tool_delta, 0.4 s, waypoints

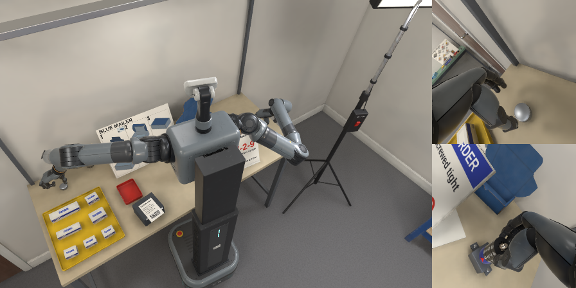R 338 1298 1257, 1 100 1, -88 0 48, 35, tips 17 17 123, 26 69 125, 6 68 124, -14 43 56. L -775 1367 839, 0 100 0, 97 0 26, 71, tips 17 -3 124, 28 -90 125, 6 -90 125, -13 -40 66. Base. Camera 2290, 4 76 64, 100 -5 0

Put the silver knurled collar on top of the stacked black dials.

R500500502500500500485t501519497i499492498m500492497r500500500 L509513521500500500489t500495500i500506500m500506500r500500500 B500500500
